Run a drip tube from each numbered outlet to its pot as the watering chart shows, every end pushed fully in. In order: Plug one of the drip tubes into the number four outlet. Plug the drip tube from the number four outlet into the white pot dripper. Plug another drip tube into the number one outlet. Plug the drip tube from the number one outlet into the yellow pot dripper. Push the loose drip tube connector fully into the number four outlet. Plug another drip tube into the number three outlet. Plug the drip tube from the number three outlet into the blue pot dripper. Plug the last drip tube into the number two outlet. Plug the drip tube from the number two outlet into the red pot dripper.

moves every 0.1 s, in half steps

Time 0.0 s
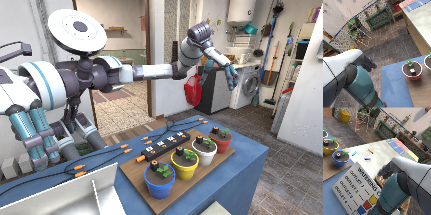C523 R432551320500600501583500444119t521486652i530630654m506630655e298523323 L565548431499600500417499556119t522514652i530370654m506370654e533551545

hold
Li499500500m500502500
Li497500500m500524498
Li495500500m500554482
Li494500499m502565454
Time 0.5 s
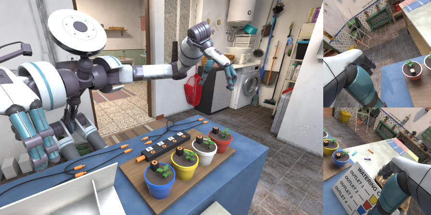C523 R432551320500600501583500444119t521486652i530630654m506630655e298523323 L565548431499600500417499556108t522514652i527370653m506400650e533551545

Li495500499m503545450
Li497498499m502518466
hold
Lm500502492
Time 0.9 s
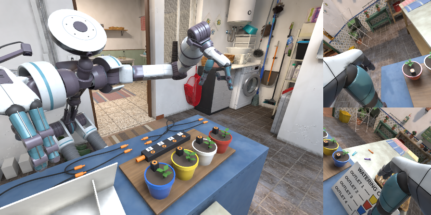C523 R432551320500600500583500444119t521486652i530630654m506630655e298523323 L565548431499600500417499556085t522514652i522372653m508445599e533551545

Lm500501494
Ri499500500m500498500
Ri497500500m500476498
Ri494500500m501446482
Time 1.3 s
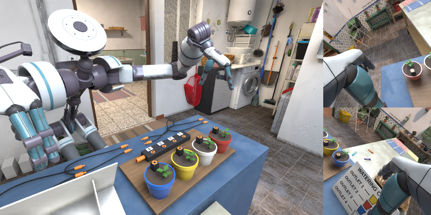C523 R432551320500600500583500444119t521486652i529630654m506628654e298523323 L565548431499600500417499556085t522514652i522370653m508446593e533551545

Ri493500499m502435454
Rm502455449
Rm502482466
hold
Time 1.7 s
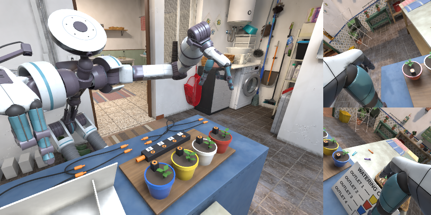C523 R432551320500600500583500444084t521486652i522626654m508556601e298523323 L565548431499600500417499556085t522514652i522370653m508446593e533551545

Rm500498492
Rm500499494
B499501500
B497504500
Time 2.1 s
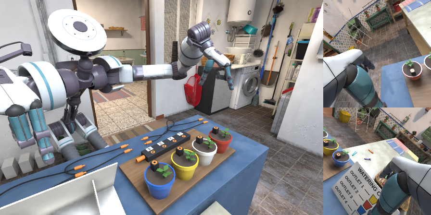C523 R432551320500600501583500444083t521486652i522626654m508554593e298523324 L565548431499600501417499556085t522514652i522370653m508446593e533551545

B493509500
B489514500
B486519500
B483523500
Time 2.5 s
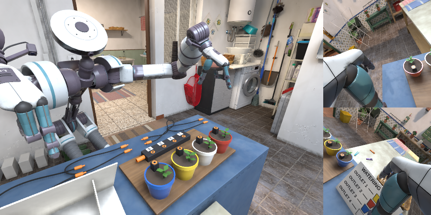C523 R432551326500600501583500444083t521486652i522626654m508554593e298523330 L565548437499600501417499556085t522514652i522370653m508446593e533551551

B480527500
B477531500
B474534500
B472536500
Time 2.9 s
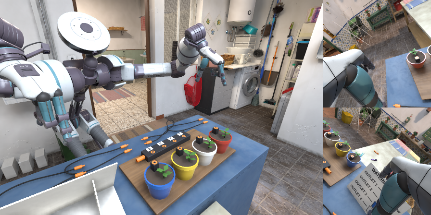C523 R431551341500600501583500444083t521486652i522626654m508554593e297523345 L564548452499600501417499556085t522514652i522370653m508446593e532551566

B471538500
B471540500
B470541500
B469541500
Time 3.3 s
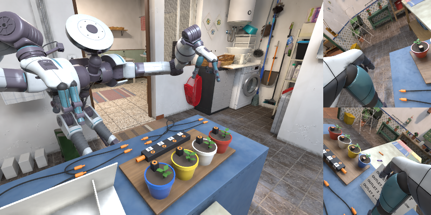C523 R430551361500600501583500444083t521486652i522626654m508554593e296523364 L563548472499600501417499556085t522514652i522370653m508446593e531551586

B469541500
B469540500
B471539500
B472537500
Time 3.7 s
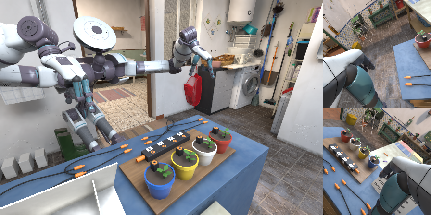C523 R429551381500600500583500444083t521486652i522626654m508554593e295523385 L562548493499600500417499556085t522514652i522370653m508446593e530551606

B474534500
B476531500
B479528500
B482525499
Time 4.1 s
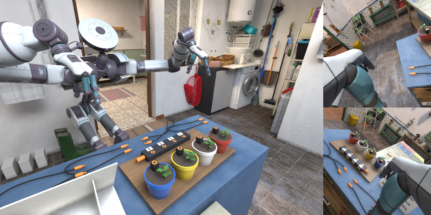C523 R428551396500600500583500444083t521486652i522626654m508554593e294523401 L561548507499600500417499556085t522514652i522370653m508446593e529551622

B485520499
B488516500
B491511501
B495506500
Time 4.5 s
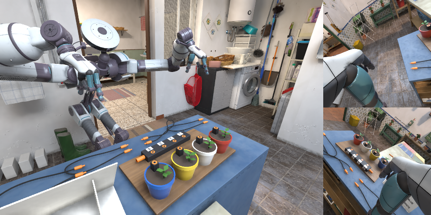C523 R428551406500600500583500444083t521486652i522626654m508554593e294523409 L561548518499600500417499556085t522514652i522370653m508446593e529551631

hold
hold
hold
hold
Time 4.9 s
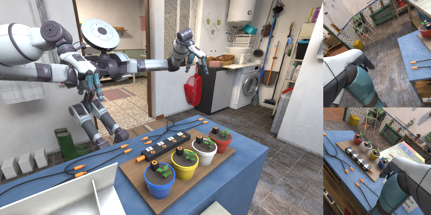C523 R427551406500600500583500444083t521486652i522626654m508554593e293523410 L561548517499600500417499556085t522514652i522370653m508446593e529551631

hold
E500499
E500486
E500466
